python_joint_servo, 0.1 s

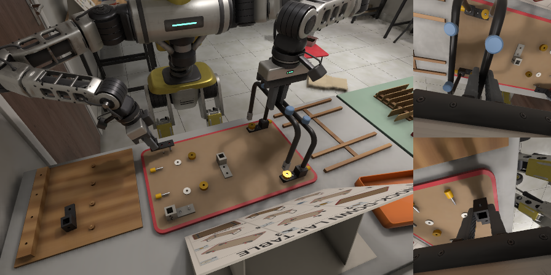R joints 78 66 -93 134 84 -68 153, 304 -166 75, -2 30 -96, -100 -7 0, 24. L joints 108 47 -96 113 -76 92 -112, 396 175 217, 0 0 -100, 6 -100 0, 13. Torso joints 371. Base. Camera 813 -124 591, -67 17 -72, 27 96 -2
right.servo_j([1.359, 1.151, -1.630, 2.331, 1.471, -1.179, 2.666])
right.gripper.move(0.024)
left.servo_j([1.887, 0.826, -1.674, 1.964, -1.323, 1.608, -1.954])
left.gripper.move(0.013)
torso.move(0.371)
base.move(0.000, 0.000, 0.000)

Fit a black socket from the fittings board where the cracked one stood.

right.servo_j([1.343, 1.144, -1.639, 2.325, 1.448, -1.168, 2.671])
right.gripper.move(0.000)
left.gripper.move(0.000)
